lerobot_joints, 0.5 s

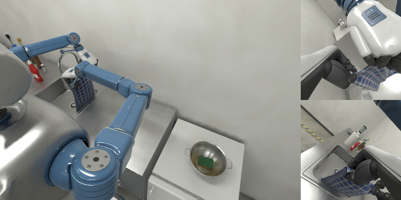R joints 73 -9 -90 77 69 -41 -6, 584 454 309, 13 18 -98, -2 98 18, 0, tips 22 52 177, 34 71 178, 10 73 179, -14 61 79, -31 60 72. L joints 70 59 -72 83 106 -79 -71, 726 431 331, -1 15 -99, 0 99 15, 0, tips 24 -47 175, 34 -65 176, 5 -62 175, -14 -61 80, -31 -60 72. Torso joints 641. Camera -10 -437 1149, 63 29 -72, 45 -89 3
{"right_j1.pos": 72.6, "right_j2.pos": -9.1, "right_j3.pos": -89.8, "right_j4.pos": 76.8, "right_j5.pos": 69.0, "right_j6.pos": -41.1, "right_j7.pos": -5.6, "right_grip.pos": 0, "right_thumb_x.pos": 21.7, "right_thumb_y.pos": 51.8, "right_thumb_z.pos": 177.4, "right_index_x.pos": 34.2, "right_index_y.pos": 71.3, "right_index_z.pos": 178.4, "right_middle_x.pos": 10.1, "right_middle_y.pos": 72.8, "right_middle_z.pos": 178.5, "right_ring_x.pos": -14.2, "right_ring_y.pos": 60.9, "right_ring_z.pos": 79.2, "right_little_x.pos": -31.2, "right_little_y.pos": 59.5, "right_little_z.pos": 72.0, "left_j1.pos": 70.3, "left_j2.pos": 59.3, "left_j3.pos": -72.1, "left_j4.pos": 82.5, "left_j5.pos": 106.4, "left_j6.pos": -79.5, "left_j7.pos": -70.6, "left_grip.pos": 0, "left_thumb_x.pos": 24.5, "left_thumb_y.pos": -47.2, "left_thumb_z.pos": 174.9, "left_index_x.pos": 34.4, "left_index_y.pos": -65.4, "left_index_z.pos": 176.3, "left_middle_x.pos": 4.6, "left_middle_y.pos": -62.4, "left_middle_z.pos": 174.7, "left_ring_x.pos": -14.2, "left_ring_y.pos": -61.1, "left_ring_z.pos": 79.6, "left_little_x.pos": -31.2, "left_little_y.pos": -59.7, "left_little_z.pos": 72.3, "t1.pos": 640.6}

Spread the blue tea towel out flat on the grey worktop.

{"right_j1.pos": 73.9, "right_j2.pos": -1.4, "right_j3.pos": -91.2, "right_j4.pos": 86.1, "right_j5.pos": 68.0, "right_j6.pos": -44.1, "right_j7.pos": -2.2, "right_grip.pos": 0, "right_thumb_x.pos": 25.5, "right_thumb_y.pos": 88.9, "right_thumb_z.pos": 161.6, "right_index_x.pos": 28.6, "right_index_y.pos": 53.4, "right_index_z.pos": 170.6, "right_middle_x.pos": 7.4, "right_middle_y.pos": 55.1, "right_middle_z.pos": 168.5, "right_ring_x.pos": -14.4, "right_ring_y.pos": 61.0, "right_ring_z.pos": 79.1, "right_little_x.pos": -30.4, "right_little_y.pos": 58.9, "right_little_z.pos": 72.8, "left_j1.pos": 69.7, "left_j2.pos": 56.1, "left_j3.pos": -73.3, "left_j4.pos": 86.1, "left_j5.pos": 107.3, "left_j6.pos": -74.6, "left_j7.pos": -65.7, "left_grip.pos": 0, "left_thumb_x.pos": 25.1, "left_thumb_y.pos": -75.1, "left_thumb_z.pos": 164.6, "left_index_x.pos": 28.4, "left_index_y.pos": -53.6, "left_index_z.pos": 171.2, "left_middle_x.pos": 6.7, "left_middle_y.pos": -54.5, "left_middle_z.pos": 169.3, "left_ring_x.pos": -14.4, "left_ring_y.pos": -61.5, "left_ring_z.pos": 79.2, "left_little_x.pos": -30.2, "left_little_y.pos": -59.0, "left_little_z.pos": 72.6, "t1.pos": 640.2}
